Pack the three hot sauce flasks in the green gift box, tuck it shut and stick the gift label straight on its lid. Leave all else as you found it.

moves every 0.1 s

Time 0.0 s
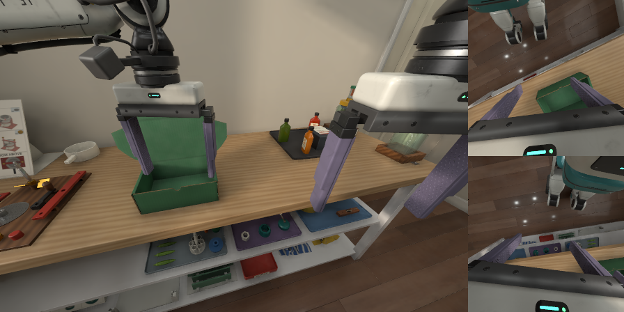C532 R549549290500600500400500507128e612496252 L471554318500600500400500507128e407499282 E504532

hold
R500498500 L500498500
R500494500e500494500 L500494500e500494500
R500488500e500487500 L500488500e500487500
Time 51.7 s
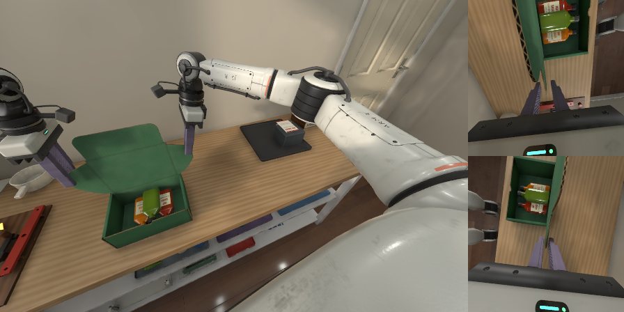C543 R460593353478597491462500592003e543535330 L383593321490599496539500408015e394523249 E473543

hold
hold
hold
R501500498500504500500 L501499498500495500500
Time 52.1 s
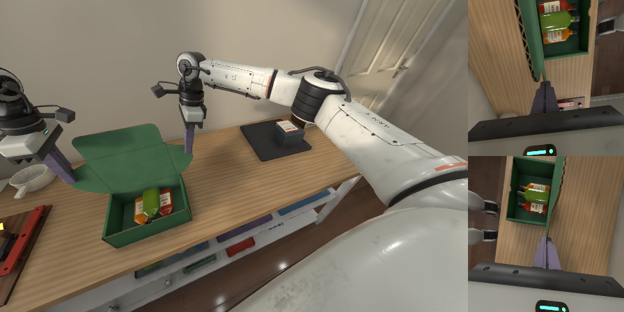C543 R460593353478597491462500593002e543535330 L383593321490599496539500408002e394523249 E473543

R502500495500510500500 L502499495500490500500
R502500492500517500500e514494501 L504499492500484500500
R502500489500522500500e515493501 L506499490500479500500
R501500488500524500500 L508499490500476499500
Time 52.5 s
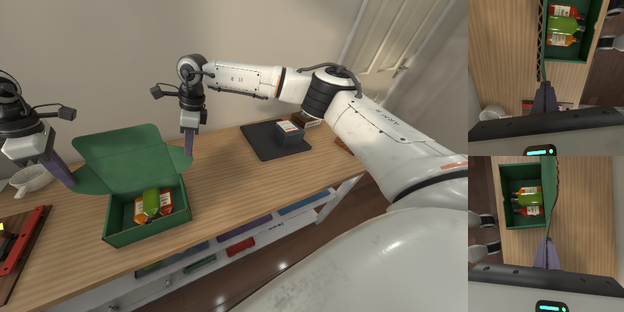C543 R461593350476597498489499599002e548534330 L384593318491599494562501421002e392522247 E473543

R501500487499524500500 L509499491499475499500
R499500487499525500500 L510499492499475499500
R498500487500525500500 L511499492500475500500
R497500487500524500500 L512499493500474500500
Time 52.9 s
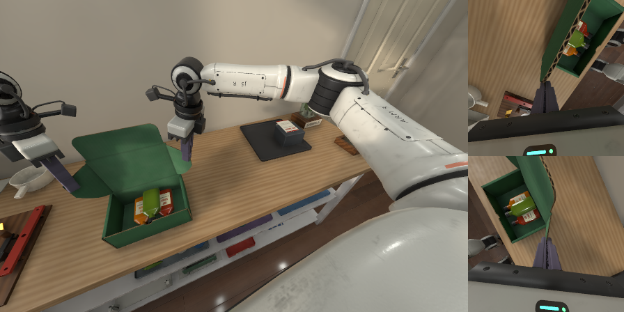C543 R460593344476597507525499597002e551532330 L389593314494599492586501450002e391521245 E473543

R496500487499524500500 L512499494499475499500
R494500488499525500500 L512499495499475499500e502494500
R493500488500525500500 L513499496500475500500e501494499
R492500489500524500500 L513499497500475500500e501496500
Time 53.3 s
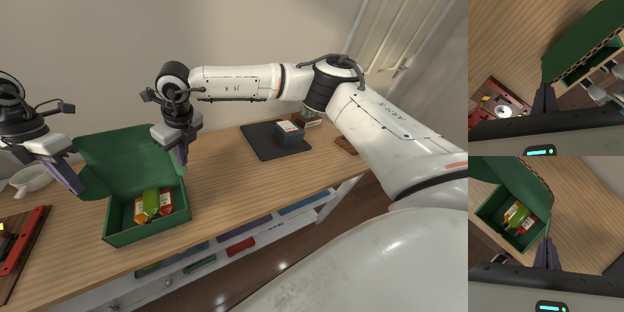C543 R458593339480597515559500581002e547529330 L394594312498599490599500485002e391519244 E473543

R492500490500524500500 L513499499500475500500
R491500491500525500500 L513499501500475500500
R490500491500524500500 L513499501500476500500
R490501492501523501500 L512500501501477500500
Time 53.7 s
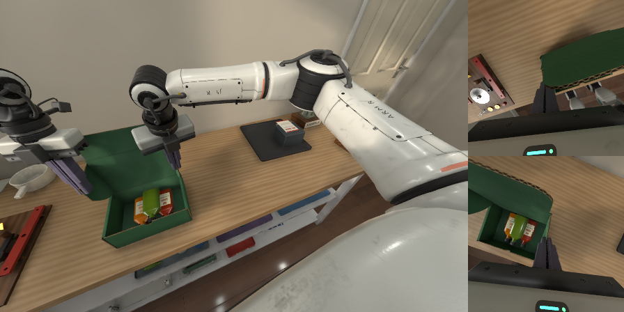C543 R454593335487597521584500554002e539527328 L400593312502599490598500522002e391518245 E473543

R492502491503521501500 L512501500503479501500
R494504490507517503500 L511504498507482502500
R497507489510513505500 L509506495511486503500
R501511487515508507500 L508510490515492505500
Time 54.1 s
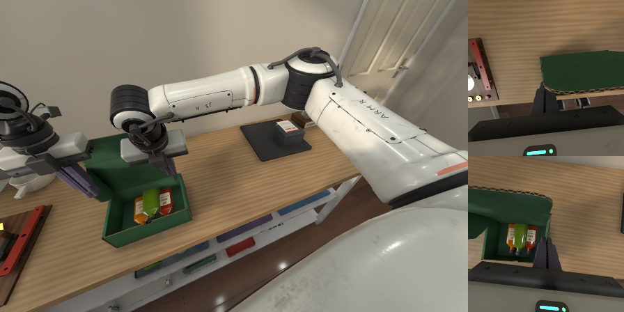C543 R452596331487593535595501532002e533526326 L404596311499600504590499544002e388516238 E473543

R504514486518504508500 L506513487519496507500
R505517486521501508500 L505517486521498508500
R506519487522501508500 L505519487521499509500
R505520488521501508500e475510492 L505520487520499508500
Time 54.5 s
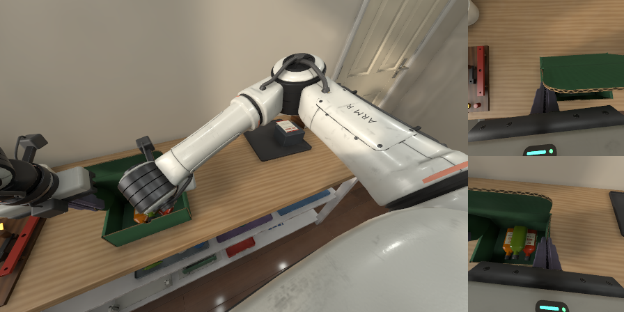C543 R454603325476574563595504532002e529527325 L407603305486592536589496545002e380515222 E473543

R504519490519501508500e471514489 L505519489518500507500e487521480
R503515493515500506500 L504515492514500505500e490524487
R501510496510500504500 L502510496509500503512
R501505498505501502500 L501505499
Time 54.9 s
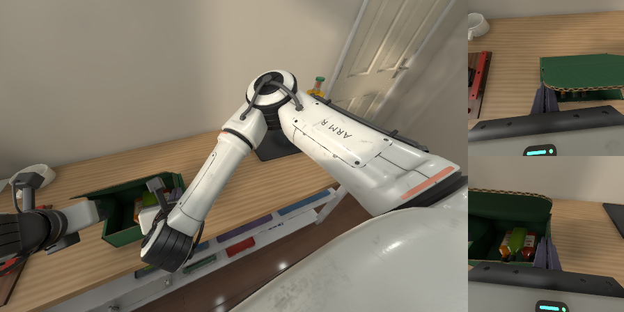C543 R455609322470558576594505533002e519533321 L408609303478581554589494545002e376524216 E473543

hold
R500500500
hold
hold
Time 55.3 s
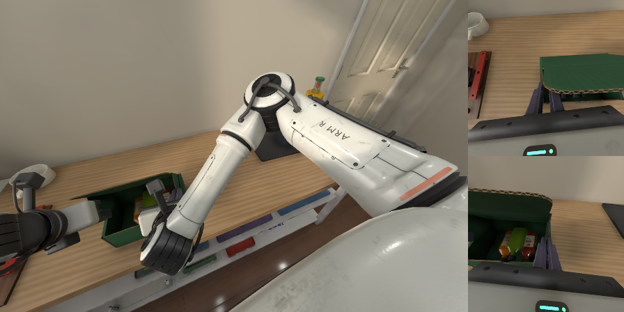C543 R455609322471558576594505532002e518534320 L408609303479582553589494545014e376524216 E473543

L501500500500500500500
hold
hold
hold
L503487491
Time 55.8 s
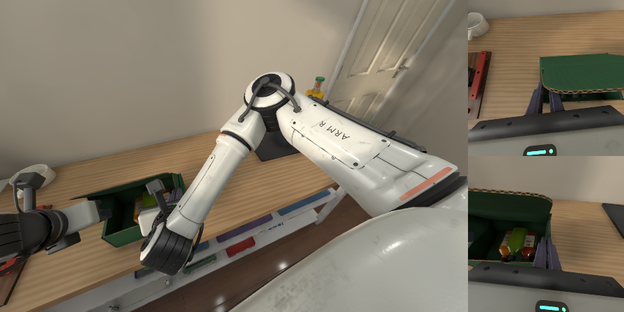C543 R455609322471558576594505532002e518534320 L408609303479582553589494545014e376524216 E473543

L504474483500501500500
L490465480499503502500
L476463482496508504500e497497456
L477462493491517509500e499493470
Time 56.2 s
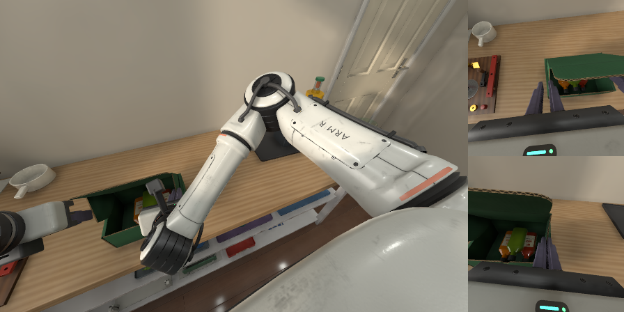C543 R455609322471558576594505532002e518534321 L404595295479582553592498539014e374521201 E473543

L486461506488526513500
L494462514486531515500
L498465515486532515500
L505469516487532514500
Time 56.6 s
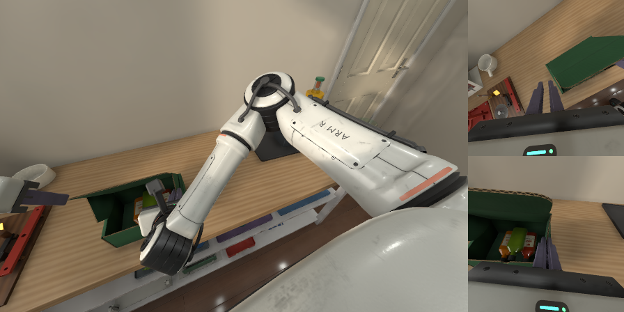C543 R455609322471558576594505532002e518534320 L400579299483588544598521496014e377513203 E473543

L512474519487533513540
L521481523488534512540e517478537
L530488526488534511540
L537493528489534511540
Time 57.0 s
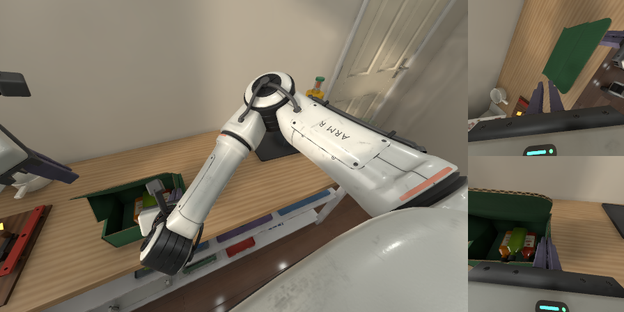C543 R455609322471558576595505532002e518534320 L409570309486593535578532446015e383504219 E473543

L541497528489534510540
L540502522490531508540
L536508513492526505540
L525516497495515502537
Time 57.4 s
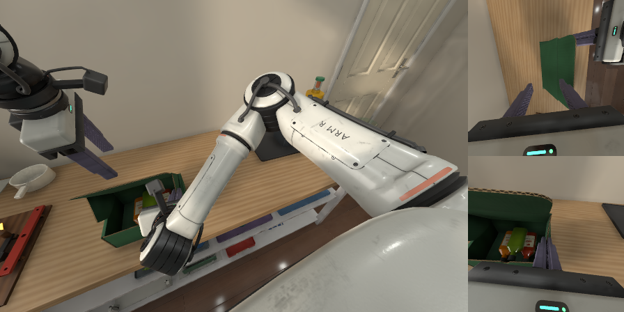C543 R455609322471558576594505532002e518534320 L426571318489596526541528413081e393503237 E473543

L514524483496505500500
L508530481495501497500e495508500
R500500501500500500500 L506535485492500496500e497511505
L503533491491499496500
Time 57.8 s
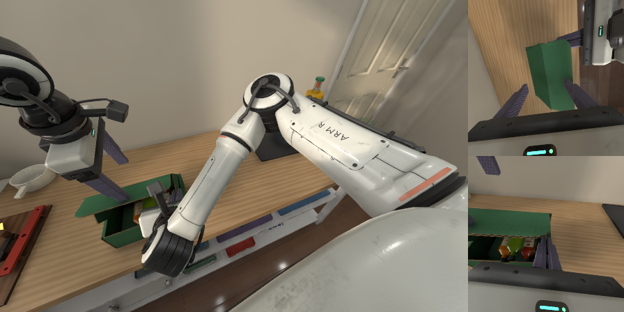C543 R455609322470557577594506533002e517534320 L431582312493598519537520409095e393506239 E473543

R500499501499501500512 L502528495492499497500
R500499501499501500500 L501517497495500498500
L500507498
R500499501
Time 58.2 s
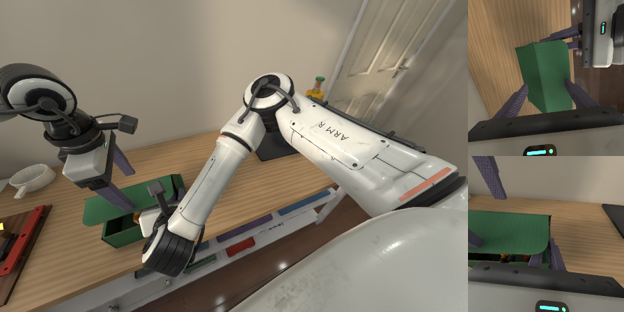C543 R455609322470557577594506533014e518534320 L431590311496599511538512408096e393510242 E473543

hold
hold
R503493491
R510485482
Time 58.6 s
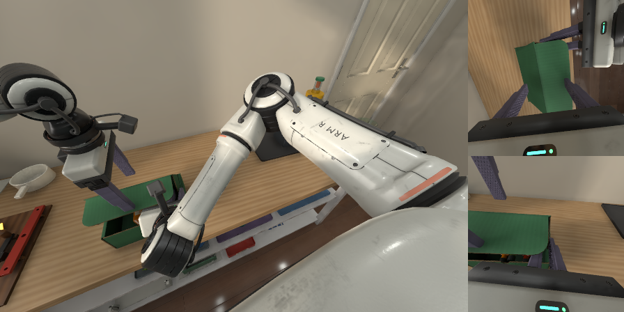C543 R456608321470557577594506532014e517534320 L431589311496599510538511408096e393510242 E473543

R524481487499500500500
R539482499497500499500e528481512 L498504501
R549486511491500496500 L498509501499499500500
R549490515485500493500 L498514502498499499500
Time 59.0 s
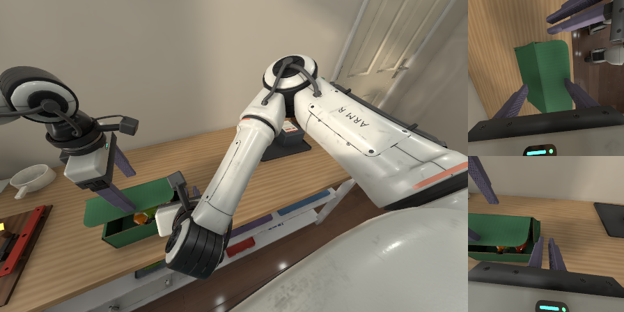C543 R471601319471562573594505532014e530527325 L431591311496599510538510408097e393511243 E473543

R539494513485501493500 L498517503497500499500
R526496508489501495500 L497518503497500499500
R512498504494500497500 L497519504497499499500
R504499501498500499500 L497519504497499499500
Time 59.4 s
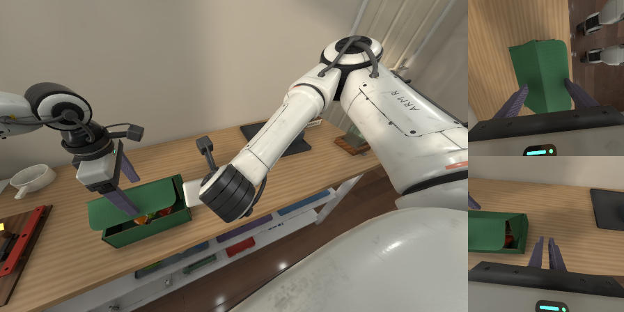C543 R483599323476575561595504532014e551522329 L431598311498600503538504408097e394515246 E473543

L496518505498500499500
L496517507500500499489
L495517508504499501500
L495517508508499504479
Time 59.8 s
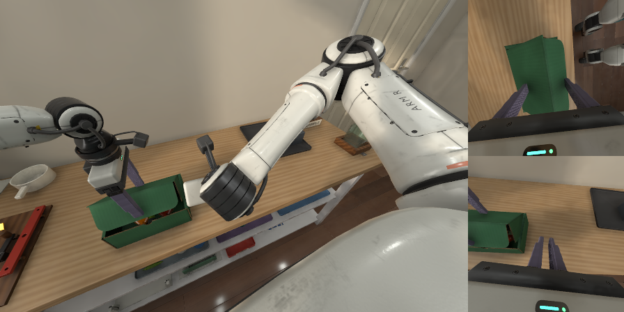C543 R483598323477576561595504531014e551522329 L430605313500600502538502408094e394519249 E473543

L496513505512499506500
L499511500513500506500
L499506500509500503500
hold
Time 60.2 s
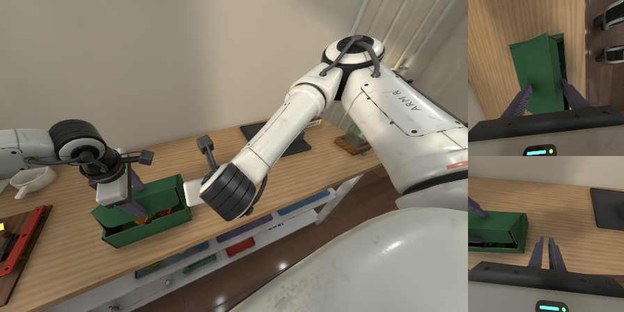C543 R483599323477576561595504531014e551522329 L430609314492598518538520410076e392518246 E473543

hold
L498507499507500503500
L499511496512500505500e498495494
R499500500 L501510493506500503500
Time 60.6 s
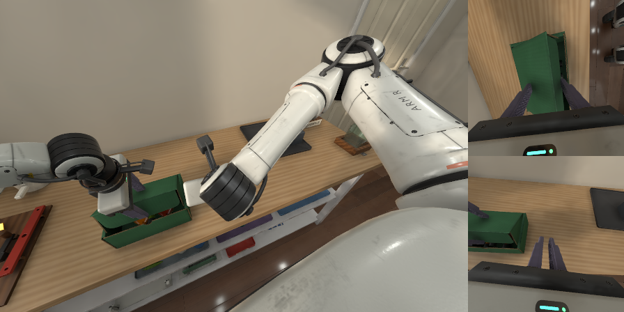C543 R483598323477576561595504531014e551522329 L430611314489595528537530412076e391517244 E473543

L502506491496500499523
L505507485486500495500
L508508480481500492500
L508512483484500493500
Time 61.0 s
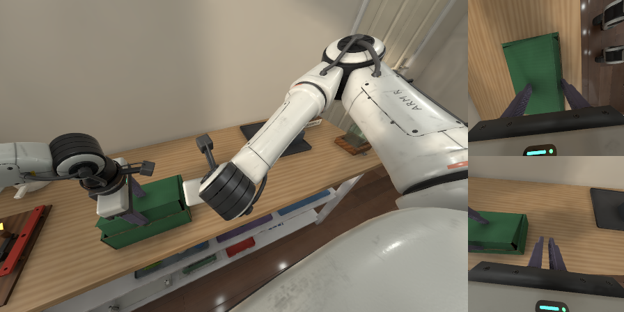C543 R483598323477576561595504531014e551522329 L432613308494599514538516409084e392518245 E473543

L505516490490500496500
L503516495494500498500
L502512496
hold
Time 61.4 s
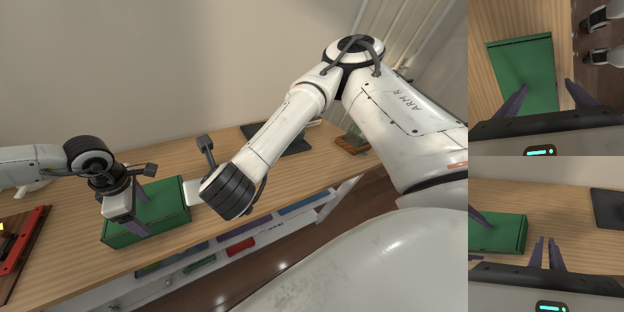C543 R483598323477576561595504531014e551522329 L433618306497600506539506408100e392522247 E473543

L501500498
L501487499
L500472500
L500467500
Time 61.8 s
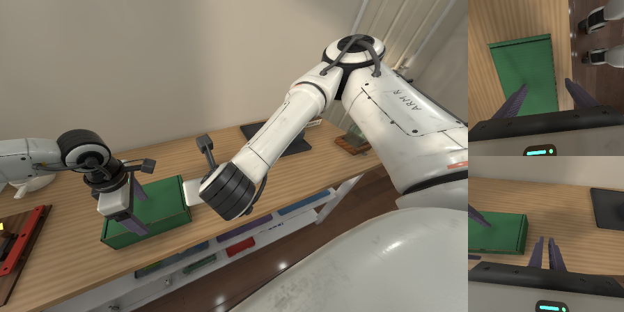C543 R483598323477576561595504531014e551522329 L433613306498600505539506408099e392520246 E473543

L500473499e500486494
L500484500e501490497
hold
L500500500
